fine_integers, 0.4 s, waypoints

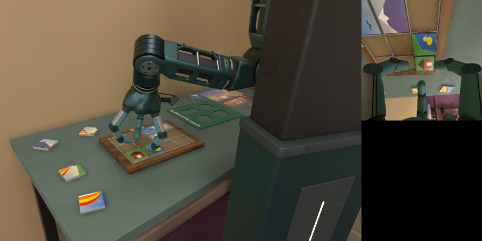R 161 261 46, -5 19 -98, -97 24 9, 49, tips 0 -37 142, 32 19 142, -20 12 133. Base. Camera -409 350 376, 85 -31 -42, -33 -94 4
16135,26119,4608,-18655,24156,2738,4859,0,-3709,14186,3227,1863,14233,-2030,1172,13291,0,0,0

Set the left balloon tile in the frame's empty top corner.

25271,13032,7105,-12782,28054,2409,5574,0,-3599,14238,3214,1798,14186,-3130,1761,14217,0,0,5
